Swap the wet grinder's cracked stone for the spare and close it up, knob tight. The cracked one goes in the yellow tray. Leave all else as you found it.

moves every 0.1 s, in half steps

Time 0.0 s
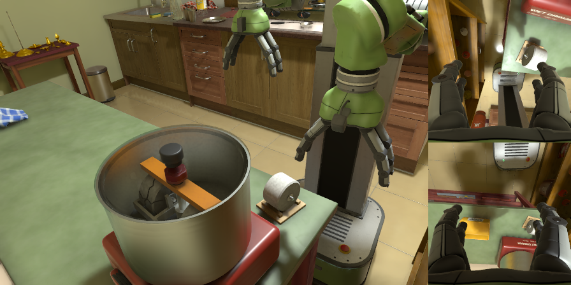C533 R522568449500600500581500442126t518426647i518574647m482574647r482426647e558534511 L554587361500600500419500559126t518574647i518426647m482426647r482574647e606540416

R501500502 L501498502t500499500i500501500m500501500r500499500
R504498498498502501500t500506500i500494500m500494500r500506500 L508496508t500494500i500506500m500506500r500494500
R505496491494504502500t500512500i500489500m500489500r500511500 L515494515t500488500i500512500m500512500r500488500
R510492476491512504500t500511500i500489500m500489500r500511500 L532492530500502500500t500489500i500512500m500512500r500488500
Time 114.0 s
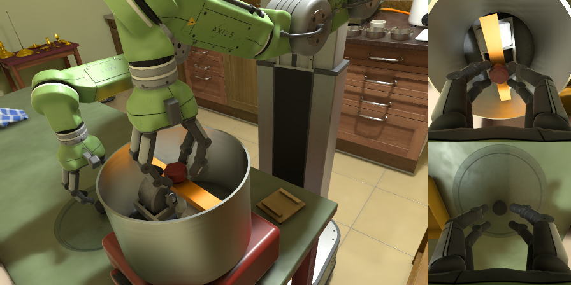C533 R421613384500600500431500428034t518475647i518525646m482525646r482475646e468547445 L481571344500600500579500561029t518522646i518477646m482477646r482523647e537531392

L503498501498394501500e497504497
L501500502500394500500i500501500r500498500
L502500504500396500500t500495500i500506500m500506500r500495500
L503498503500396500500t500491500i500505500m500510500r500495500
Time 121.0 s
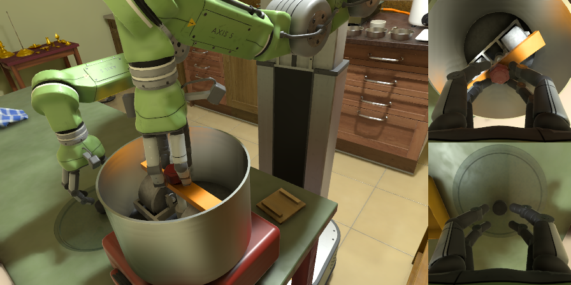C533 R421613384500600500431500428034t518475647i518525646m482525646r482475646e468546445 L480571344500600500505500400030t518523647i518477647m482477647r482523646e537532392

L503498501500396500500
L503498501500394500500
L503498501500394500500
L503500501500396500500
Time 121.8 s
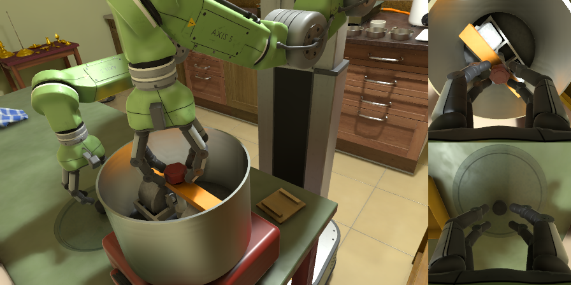C533 R421613384500600500431500428034t518475647i518525646m482525646r482475646e468546445 L480571344500600500598500517030t518523647i518477647m482477647r482523646e536537390

L503498503500396500500
L503498503500396500500
L503498503500396500500
L503498501498394501500t500498500i500502500m500501500
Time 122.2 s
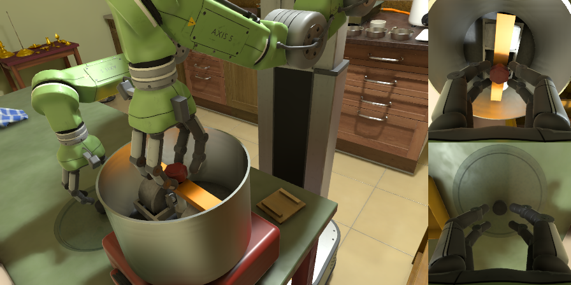C533 R421613384500600500431500428034t518475647i518525646m482525646r482475646e468546445 L480571344500600500557500582030t518523647i518477647m482477647r482523646e536536390

L503500501498394501500t500494500i500506500m500505500r500494500
L503498501501396502500r500490500
L503496501501426502500t500494499i500506499m500505500r500496500
L503498503500470500500t500495500i500506500m500505500r500495500
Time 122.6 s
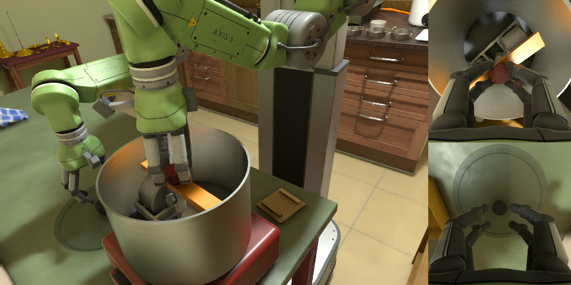C533 R421613384500600500431500428034t518475647i518525646m482525646r482475646e468546445 L480571344500600500495500600020t518518647i518482647m482481647r482517647e536537390

Lt500499500i500502500m500505500r500501500
L501498502500500500500t500496498i500506498m500505498r500494498
Lt500491496i500512494m500510495r500488495
Li500512495
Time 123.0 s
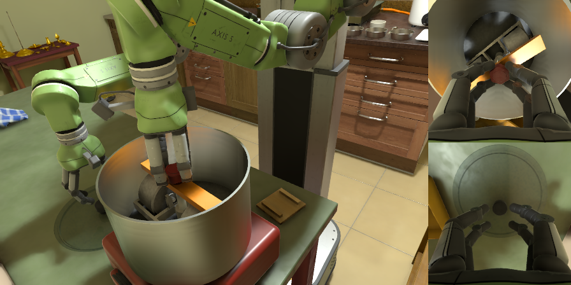C533 R421613384500600500431500428034t518475647i518525646m482525646r482475646e468546445 L480571344500600500488500599017t518516647i518484647m482485646r482515646e536537390

hold
L503496501498532501500m500508497
L503496501498574501500
Re497500497 L503496501500598500500m500509497e503476503
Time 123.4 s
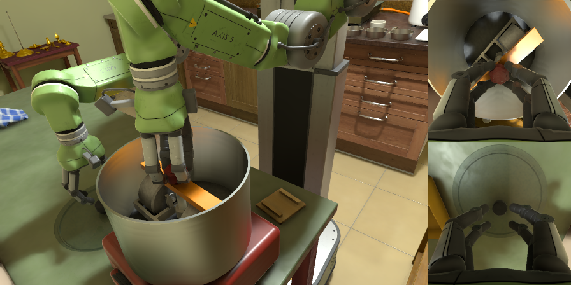C533 R421613384500600500431500428034t518475647i518525646m482525646r482475646e468546445 L480572344500600500505500600015t519515646i518485646m482485645r482514646e536536391

Re497502497 L503498501500606500500t500491497i500513495m500511496r500488496e506464504
L503498501500606500500t500490496i500515494m500512495r500487495
L503496501500606500500i500516494m500513495r500485494
L501496502500604500500r500486494
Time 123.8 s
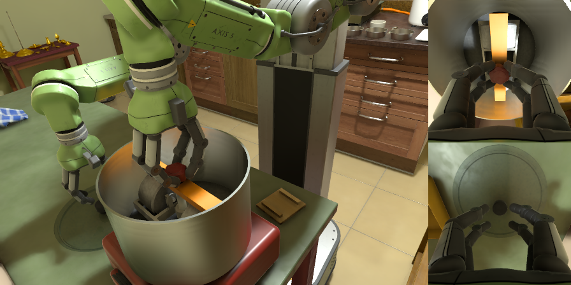C533 R421613384500600500431500428034t518475647i518525646m482525646r482475646e468547445 L480572344500600500581500559014t519514646i518485646m482486646r482513646e538530392

Re497500497 L501496502500604500500e503476501
L503496503500604500500
L503498503500606500500
L503498503500604500500
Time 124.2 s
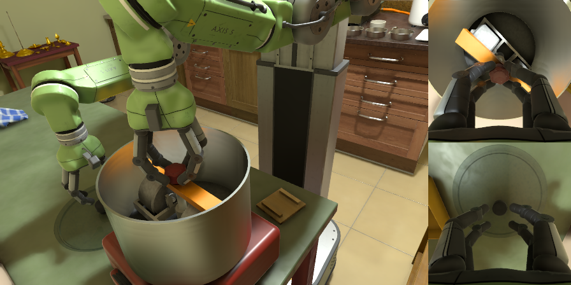C533 R421613384500600500431500428034t518475647i518525646m482525646r482475646e468547445 L480572344500600500599500484013t519514646i518485646m482486646r482513646e538526393

L503496503500604500500
L503498503500606500500
L503498503500606500500
Re497500497 L503496503500606500500e500474500
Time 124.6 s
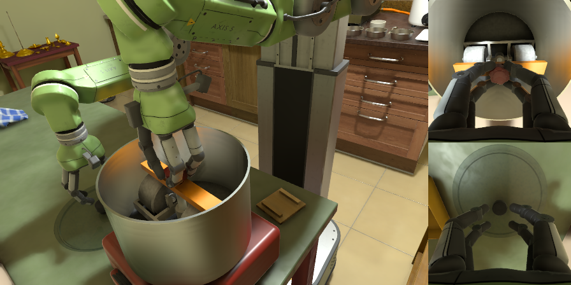C533 R421613384500600500431500428034t518475647i518525646m482525646r482475646e468547445 L480572344500600500566500425013t519514646i518485646m482486646r482513646e539523393

L503498503500604500500
L503498503500604500500
L503496503500606500500
L503498503500606500500
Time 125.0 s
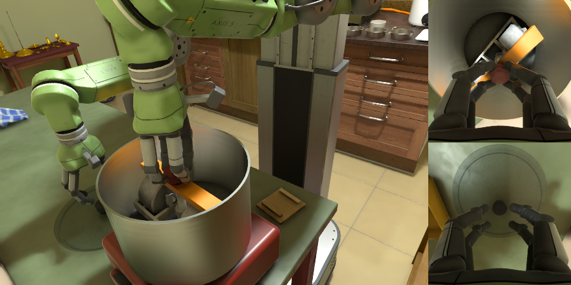C533 R421613384500600500431500428034t518475647i518525646m482525646r482475646e468547446 L480572344500600500483500401013t519514646i518486646m482486646r482513646e539518394

L503498503500606500500
L503498503500606500500e498496496
L503498501500604500500
L503496501500604500500e498504496
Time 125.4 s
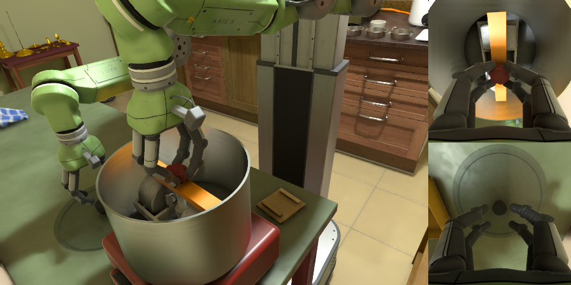C533 R421613384500600500431500428034t518475647i518525646m482525646r482475646e468548445 L480572344501600500418500443013t519514646i518486646m482486646r482513646e539516394

L503498501500606500500
Re497498497 L503498501500606500500e498502496
L503498501500606500500
Re497494497 L503498501501606502500e498502496
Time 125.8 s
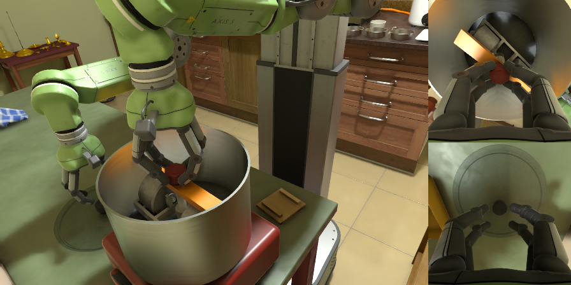C533 R421613384500600500431500428034t518475647i518525646m482525646r482475646e468548445 L480572344501600500402501518013t519514646i518486646m482486646r482513646e540516394

L503498501500606500500
Re497494497 L503498501500606500500t499491496i501515493m501512495r501486494e497504497
L503498501500606500500t499492497i501514494m501511496r501487495
L503498501500606500500t499496499i500506498m500505498r500494498
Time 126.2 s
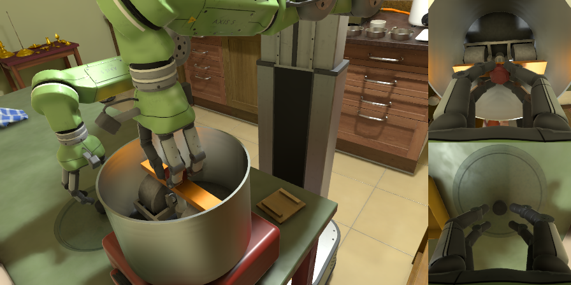C533 R421613384500600500431500428034t518475647i518525646m482525646r482475646e468548445 L480572344500600500444500583013t519514646i518486646m482486646r482513646e540517394

Re498496496 L503498501500604500500t500501500i500500501m500499500r500501500e497498497
L503498501500574500500i500499500
L503498501500532500500t500502500i500499500m500499500r500501500
Lt500502500i500498500m500498500r500501500
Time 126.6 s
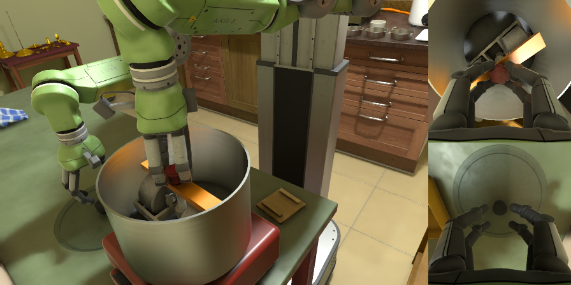C533 R421613384500600500431500428034t518475647i518525646m482525646r482475646e468548445 L480572344500600500494500600017t519516646i518484647m482485646r482516646e540516394

Lt500504500i500496500m500496500r500503500
Lt499506500i500494500m500493500r500506500
Lt499505500r500507500
hold
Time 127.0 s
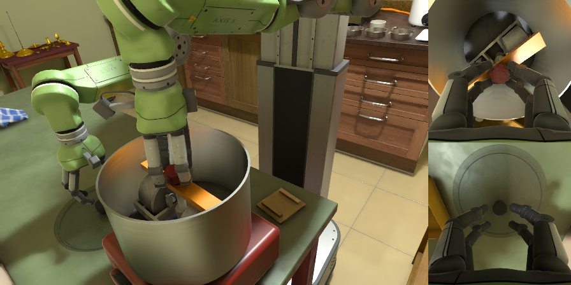C533 R421613384500600500431500428034t518475647i518525646m482525646r482475646e468548445 L480572344500600500494500600028t519522646i518479647m482479646r482521646e540516394

Lr500502500
L502498504500498500500
L502498504500468500500m500500501
Re497488497 L503498501500424500500
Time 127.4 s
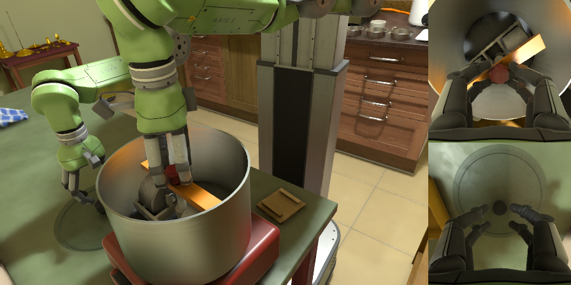C533 R421613384500600500431500428034t518475647i518525646m482525646r482475646e468548445 L480572344500600500485500599030t518523646i518477647m482477646r482523646e540516394

L503500501500396500500
L503500501500390500500
L503500501500390500500
L501496502498390501500
